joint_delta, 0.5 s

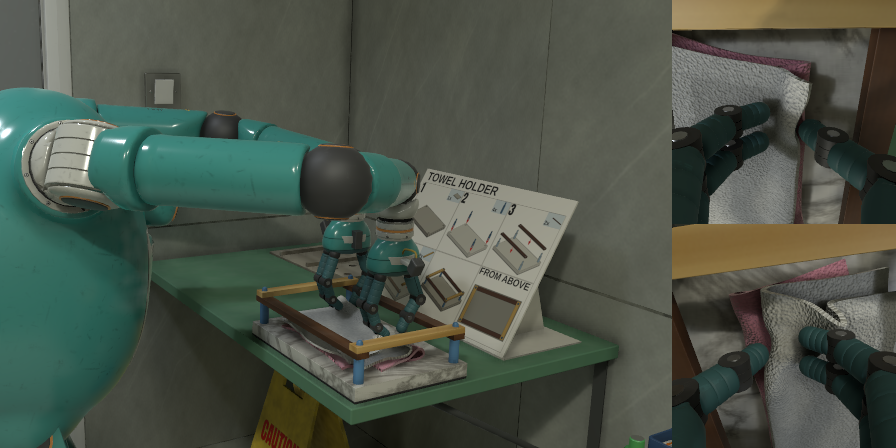R joints 81 63 -74 96 89 -82 -131, 485 -242 76, 1 0 -100, -100 -2 -1, 21, tips 0 -20 145, 12 18 146, -12 18 146. L joints 97 15 -79 63 91 -84 -110, 485 -78 74, -1 1 -100, 100 4 -1, 20, tips 0 19 146, 12 -18 147, -12 -18 146. Torso joints 484. Base. Camera -164 -1327 507, 44 87 -21, 90 -44 3

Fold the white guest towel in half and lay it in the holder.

R509533513530518482500520t500490500i500510500m500510500 L510537513563508483528520t500510500i500490500m500490500 B500500500
